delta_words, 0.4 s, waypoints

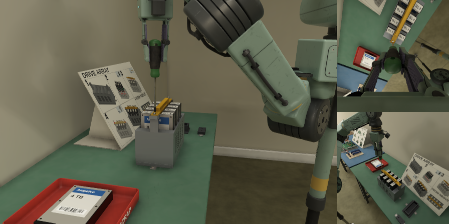R -36 49 764, -1 100 3, 96 0 27, 31. Base. Camera 385, 0 27 96, 100 -1 0

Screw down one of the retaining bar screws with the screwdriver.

R right 2 away 2 ccw 57 tipright 2 close 30
